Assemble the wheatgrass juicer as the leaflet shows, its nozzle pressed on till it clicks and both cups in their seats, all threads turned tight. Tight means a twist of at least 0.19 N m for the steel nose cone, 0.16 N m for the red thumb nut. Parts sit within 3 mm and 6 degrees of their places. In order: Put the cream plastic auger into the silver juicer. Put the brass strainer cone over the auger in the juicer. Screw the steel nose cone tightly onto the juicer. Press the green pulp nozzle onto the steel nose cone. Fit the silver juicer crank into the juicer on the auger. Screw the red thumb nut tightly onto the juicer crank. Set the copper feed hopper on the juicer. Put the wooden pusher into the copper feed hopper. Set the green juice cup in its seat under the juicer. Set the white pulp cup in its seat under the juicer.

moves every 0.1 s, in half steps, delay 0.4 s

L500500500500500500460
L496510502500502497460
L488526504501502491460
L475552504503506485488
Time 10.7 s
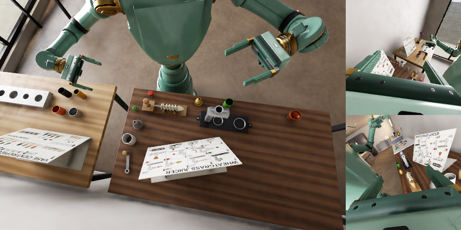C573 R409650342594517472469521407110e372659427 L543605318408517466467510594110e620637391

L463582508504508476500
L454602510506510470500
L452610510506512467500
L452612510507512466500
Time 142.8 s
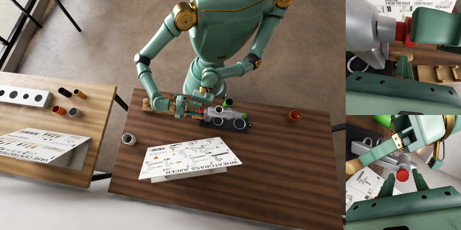C573 R528693315598500482513433573046e450694393 L526716317476564427406502533000e603697387

R502500501391500517500
R502500501391498517500
R500498500390498518500
R500498500390500518500
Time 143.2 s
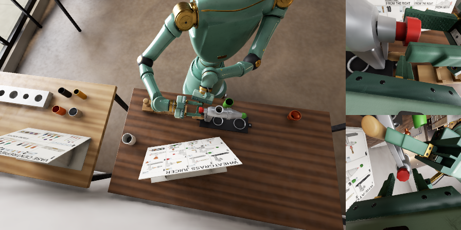C573 R528693315598500483517508598046e453698393 L526715317476564427406502533000e603697387

R502498501393500518500
R500498500393498518500e516518501
R500498500393498518500
R500500500391498517500
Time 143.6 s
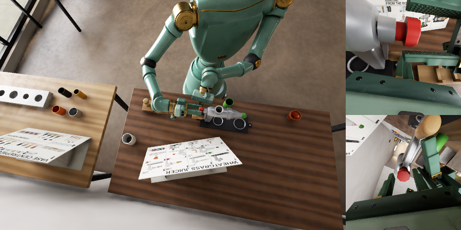C573 R528693315599500483512571570046e456701394 L526716317476564427406502533000e603697387

R502500501391498517500
R500500500390500518500
R500498500393500518500
R499498502391498517500e513510502
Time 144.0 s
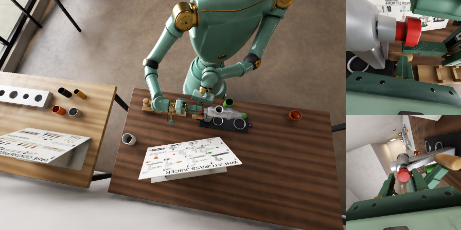C573 R528693315599501483499600499046e459705394 L526716317476564427406502533000e603697387

R500500503390498518500
R502500501391498519500
R502498501391498519500
R500498500391498517500e512510501
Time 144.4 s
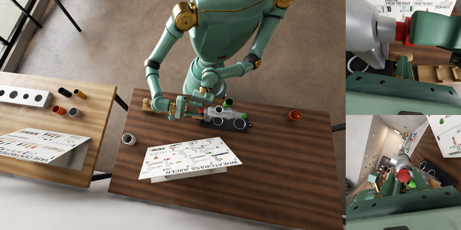C573 R528693315599501483487569428046e460707394 L526715317476564427406502533000e603697387

R500500500391498517500
R500500500391498517500
R500498500393498518500
R500498500400498518500
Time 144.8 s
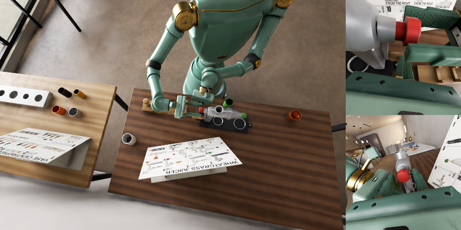C573 R528693315598501483483485403046e463709394 L526716317476564427406502533000e603697387

R500498503434500510500
R500498503475500504500
hold
R500500500500500500460
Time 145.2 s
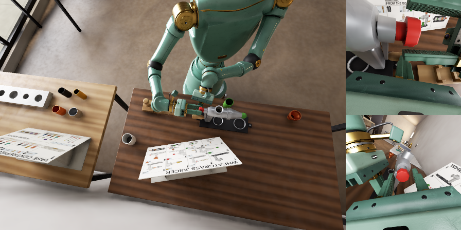C573 R528693315598501482491419441046e464709394 L526716317476564427406502533000e603697387

R500500500500500500460
R502498501500500500466e506504499
Re506504499
hold
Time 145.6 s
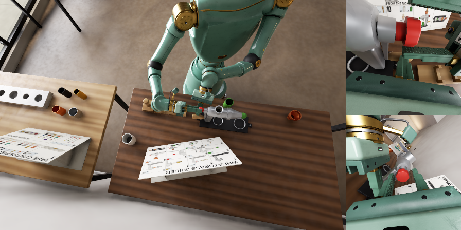C573 R528693315598501482492413451046e464709394 L526716317476564427406502533000e603697387

hold
hold
hold
hold
